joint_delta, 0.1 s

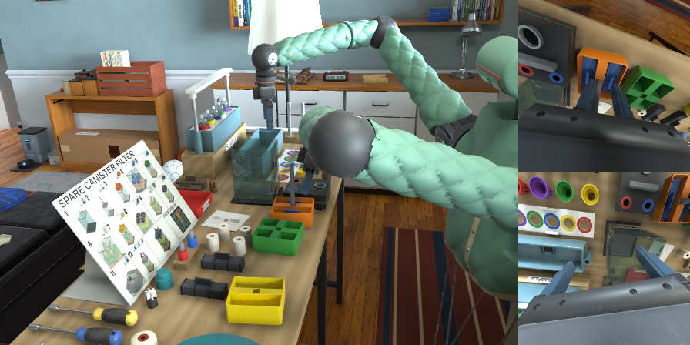R joints -16 121 26 111 -60 85 -149, 640 -476 247, 0 0 -100, 0 100 0, 110. L joints 115 10 -99 116 -85 75 -89, 560 -202 119, 25 -7 -97, 26 97 0, 31. Torso joints 595. Base. Camera 755 1066 717, -4 -92 -39, -100 7 -5

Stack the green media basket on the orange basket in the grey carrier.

R499501501499500500500500 L502539507510508506452500 B500500500
